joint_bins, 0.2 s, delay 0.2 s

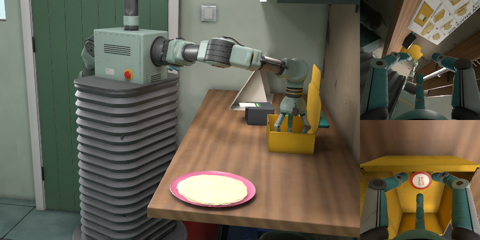R joints 74 125 -93 86 -106 90 26, 47 -733 48, 0 0 -100, 6 100 0, 58, tips 0 -37 147, 32 19 147, -32 18 146. L joints 25 43 -29 129 -93 55 16, 377 34 146, 10 -98 -14, 93 5 35, 58, tips 0 37 146, 32 -19 146, -32 -19 147. Torso joints 297. Base. Camera -1483 -1308 558, 79 55 -28, 57 -82 2

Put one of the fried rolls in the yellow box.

120 123 146 144 124 137 142 115 128 128 128 128 128 128 128 128 128 128 128 128 128 128 128 128 105 128 128 128 128 128 128 128 128 128 128 128 128 128
